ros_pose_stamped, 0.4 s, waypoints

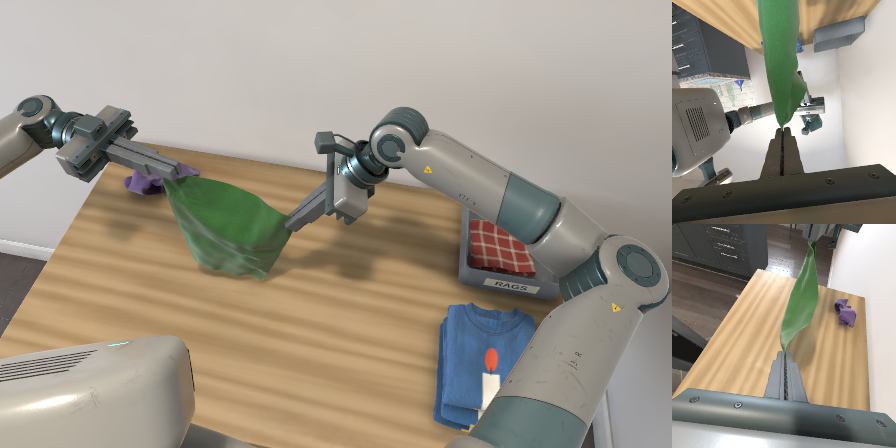R 532 34 254, -15 58 -80, 97 24 -1, 2. L 502 224 363, -16 -99 2, 99 -16 1, 2. Base. Camera 55 -149 961, 57 13 -81, 26 -97 2
right_pose: {position: {x: 0.5320, y: 0.0340, z: 0.2537}, orientation: {x: -0.585, y: -0.746, z: -0.192, w: 0.253}}
right_gripper: {position: 0.0019}
left_pose: {position: {x: 0.5017, y: 0.2241, z: 0.3625}, orientation: {x: 0.535, y: 0.452, z: -0.542, w: 0.465}}
left_gripper: {position: 0.0019}
base: {forward: 0.0000, left: 0.0000, turn_left: 0.000}

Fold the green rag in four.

right_pose: {position: {x: 0.5310, y: 0.0068, z: 0.2750}, orientation: {x: -0.628, y: -0.750, z: -0.128, w: 0.160}}
right_gripper: {position: 0.0003}
left_pose: {position: {x: 0.5044, y: 0.2216, z: 0.3471}, orientation: {x: 0.494, y: 0.465, z: -0.534, w: 0.504}}
left_gripper: {position: 0.0031}
